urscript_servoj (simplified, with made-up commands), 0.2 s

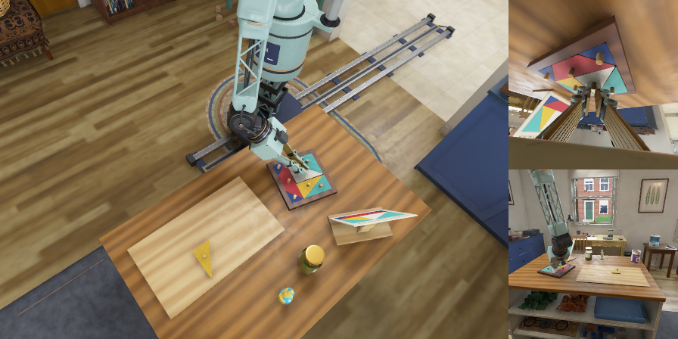R joints -17 55 113 -103 -48 15, 617 437 49, -24 69 -69, -94 -33 -1, 9. Torso joints 172. Base. Camera 1285 527 1099, -46 -20 -86, -52 85 9
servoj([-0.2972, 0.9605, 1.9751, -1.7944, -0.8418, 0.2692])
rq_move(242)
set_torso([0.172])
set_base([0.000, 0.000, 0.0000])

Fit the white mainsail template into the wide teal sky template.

servoj([-0.2975, 0.9614, 1.9756, -1.7923, -0.8403, 0.2668])
rq_move(209)
set_base([0.000, 0.000, -0.0001])
